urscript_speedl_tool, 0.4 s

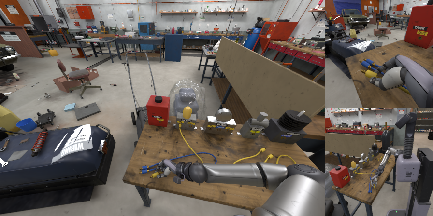R -23 584 202, -68 67 -30, -39 1 92, 3, tips 13 28 104, 13 51 106, 5 37 56, -8 34 50. Base. Camera 614, 0 64 77, 100 0 0

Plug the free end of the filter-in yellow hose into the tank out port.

speedl(in_tool([0.001, 0.000, -0.001, 0.00, 0.00, 0.00]), a=5)
rq_move(255)
set_thumb([0.000, 0.000, 0.000])
set_index([0.000, 0.000, 0.000])
set_middle([0.000, 0.003, -0.008])
set_ring([0.000, 0.005, -0.009])
set_base([0.000, 0.000, 0.000])
